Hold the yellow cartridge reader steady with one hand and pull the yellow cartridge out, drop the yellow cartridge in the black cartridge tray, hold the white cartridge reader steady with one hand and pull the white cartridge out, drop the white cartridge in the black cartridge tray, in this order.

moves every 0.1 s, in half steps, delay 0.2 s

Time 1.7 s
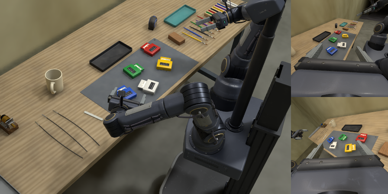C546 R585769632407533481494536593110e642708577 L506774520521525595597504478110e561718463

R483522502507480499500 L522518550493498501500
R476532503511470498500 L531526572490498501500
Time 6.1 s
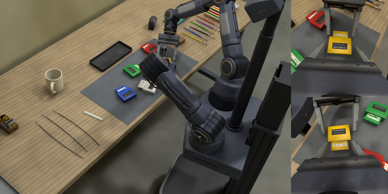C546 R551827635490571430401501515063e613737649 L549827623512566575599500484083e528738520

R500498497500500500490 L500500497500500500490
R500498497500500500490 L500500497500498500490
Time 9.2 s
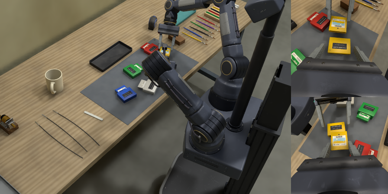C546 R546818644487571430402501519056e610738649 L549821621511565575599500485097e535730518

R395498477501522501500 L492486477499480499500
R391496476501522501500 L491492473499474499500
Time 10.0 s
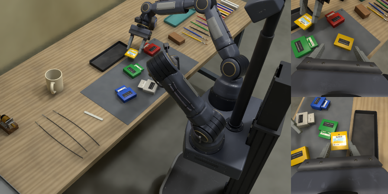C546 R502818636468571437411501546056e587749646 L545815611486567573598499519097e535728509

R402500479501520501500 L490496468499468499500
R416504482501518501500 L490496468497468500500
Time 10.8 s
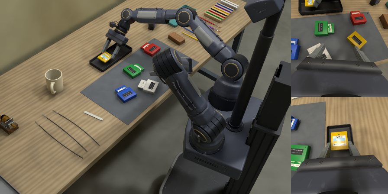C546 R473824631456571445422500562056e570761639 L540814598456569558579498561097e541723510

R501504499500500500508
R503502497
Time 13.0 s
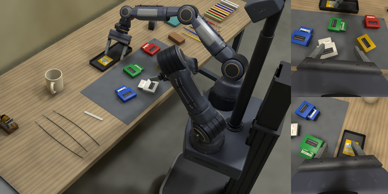C546 R483816620476578442404490526077e571753634 L538814592443568546563499578097e543722513

R532498467511462503500 L500500489500492500500
R534500469513464505500 L500500489500492500500
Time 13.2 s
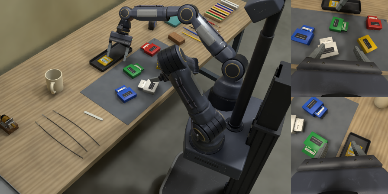C546 R487816617483580443401488512077e571751632 L538814590441568544560500580097e544722514

R532500467514464503500 L498500489501492501500
R531498469514464503500 L499498490501492501500
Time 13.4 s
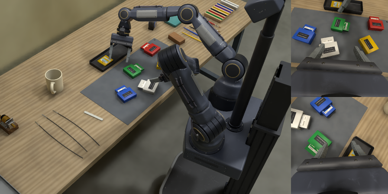C546 R490816614490582444401486497077e571749631 L538814589440568542557500582097e544722515

R532498470511464503500 L499500490500492500500
R535498470511464503500 L499500490500490500500
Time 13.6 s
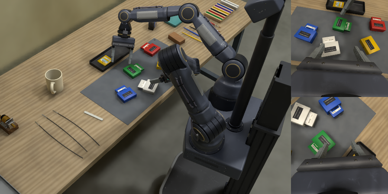C546 R493817610496585448402485484077e571747629 L538814588438567541555500583097e544722515

R534498469514464503500 L499500490500490500500
R531498469514464503500 L500498489500492503500
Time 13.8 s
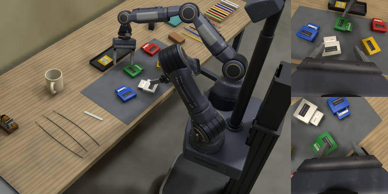C546 R497817607502587451406485470077e572745627 L537815587437567539552500585097e544722516

R531498469513464502500e501488486 L499498487500492503500
R531500472511464503500 L499500487500492500500
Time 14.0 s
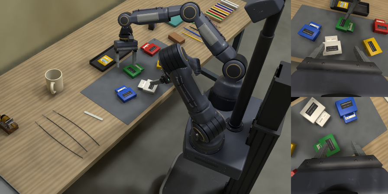C546 R500816604506590457411486457077e572743625 L537815587436567537549500587097e545722516

R529498473513464505500 L499500490500492500500
R531498472513464505500 L499500490501492501500
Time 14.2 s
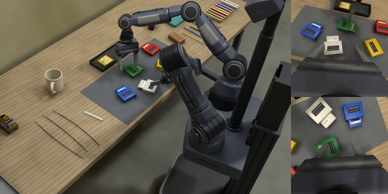C546 R503816601511592462418487445077e573741624 L537814585434567535547500588097e545722517

R531498469514464503500 L499500490501492501500
R531498472513464502500 L499500490499492501500
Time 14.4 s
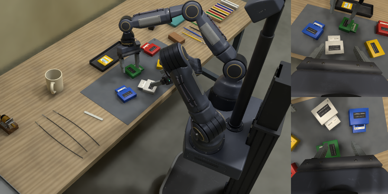C546 R506816598514594468426488434077e573739622 L537815584433567533544500590097e545722517

R529498473511464503500 L500498489500490500500
R529498473511466503500 L500498489500490500500
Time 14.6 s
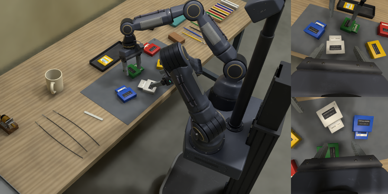C546 R509816595517595475436491424077e574737619 L536815583432566531541500591097e546722518

R528498471513466505500 L499498490501492501500
R525498474511468503500 L500500492501494501500
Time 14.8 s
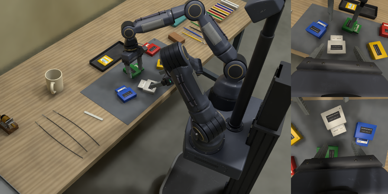C546 R512817592519596481447494416077e575735617 L536815582431566528538500593097e546722518

R519498482510476502500 L500500492500494500500
R513498488506486500500
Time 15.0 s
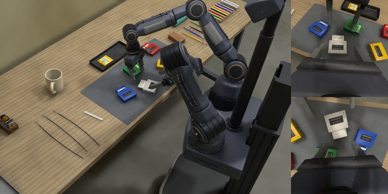C546 R515816589519597488458497409077e576733615 L536815581430566527535500594097e546722519

R506498495503494500500
R503498497
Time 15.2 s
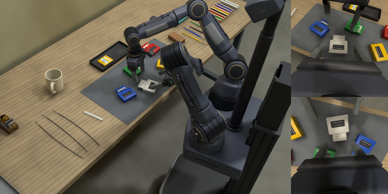C546 R517816588520598492465500406077e576732614 L536815581429566525533500594097e546722519

hold
hold
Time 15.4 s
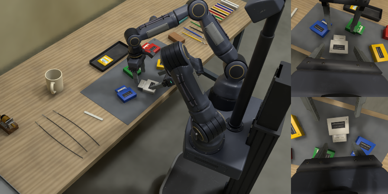C546 R517816587520598493467500406077e576732614 L536815581429566525533500594097e546722519

hold
hold
R503500500 L503500500
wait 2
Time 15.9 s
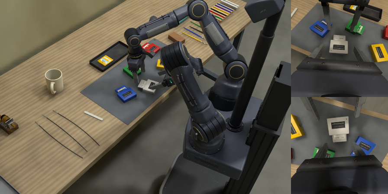C546 R517816587520598493466500406077e576732614 L536815581429566525533500594097e546722519

hold
R506504497 L497504500
R510512496499498501500 L493512501
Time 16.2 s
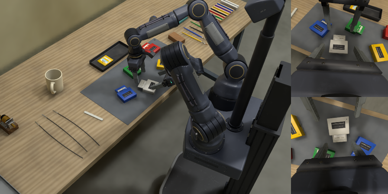C546 R517816587520598493466500406077e576732614 L536815581429566525533500594097e546722519

R514526495 L487526504500498503500
R519534494 L486536505
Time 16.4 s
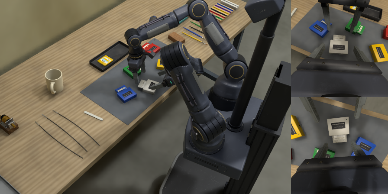C546 R518818587520598493467500406077e576732614 L535816581429566525534500594097e546723520

R514540495 L491540502
R506538497500500500460 L497538500500500500460
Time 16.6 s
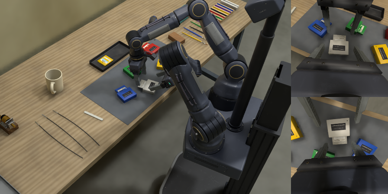C546 R520822586519598493467500406077e576732614 L533820582428565524533501594097e544725524

R501528499500500500460 L501528499500500500460
R501518499500500500460 L501518499500500500460
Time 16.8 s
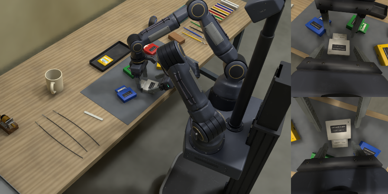C546 R520826586520598493467500406077e575733615 L533824582428565524533501595097e543728527

R503508500500500500460
R503502500500500500460 L501502499500500500460
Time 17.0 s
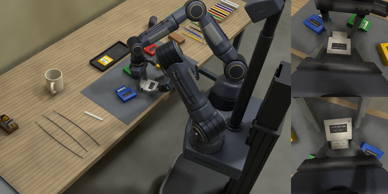C546 R520828586520598493467500406060e574734615 L533827582428565524533501595084e542729529

R503500500501500501490 L503500500501502499490
R503500500501500501490 L503500500501502499490
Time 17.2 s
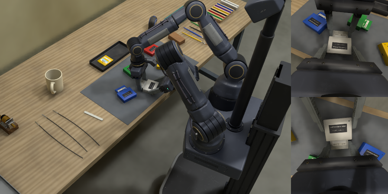C546 R520828586520598493467499406056e574734615 L533827582428565524533501595078e542729529

R503500500500500500490 L503500500500500500490
hold
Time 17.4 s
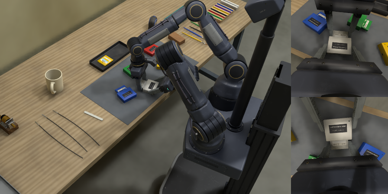C546 R521828586519598493467500406056e574734614 L533827582428565525533501594078e542729529

hold
hold
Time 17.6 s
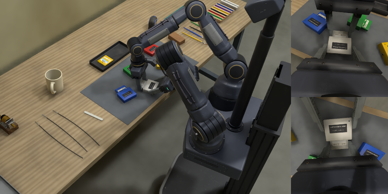C546 R521828586519598493467499406056e574734615 L533827582428565524533501594078e542729529

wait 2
R496500501
R490500504
R477500508
R466500513
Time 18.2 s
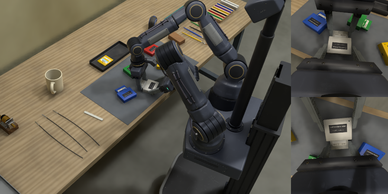C546 R520828586520598493467500406056e574735615 L533827582428565524533501595078e542729529

R458500514
R468500510
